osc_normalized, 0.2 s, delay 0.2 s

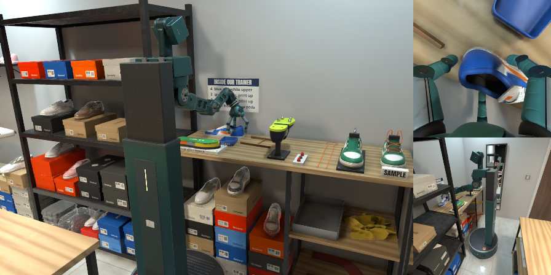R 670 -53 48, 0 0 -100, -9 100 0, 103, tips 0 -60 153, 52 30 152, -52 30 153. Base. Camera -1141 -853 559, 84 47 -27, 48 -87 -3

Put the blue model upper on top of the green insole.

[0.000, -0.001, -0.026, -0.011, 0.009, 0.000, -0.40, 0.000, 0.000, 0.000, 0.000, 0.000, 0.000, 0.000, 0.000, 0.000, 0.000, 0.000, 0.000]
